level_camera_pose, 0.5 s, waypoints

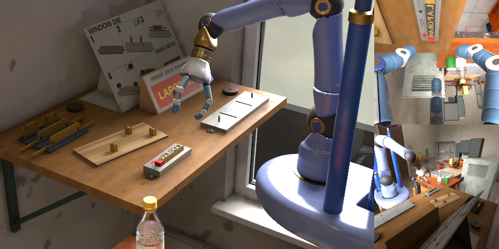R 5 756 1575, -29 82 -50, 53 -29 -80, 66, tips 0 -41 147, 36 21 147, -36 20 147. Base. Camera 911, 1 45 89, 100 -2 0
R501689644471582450553471420066t500500500i500500500m500500500 B500500500

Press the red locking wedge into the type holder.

done
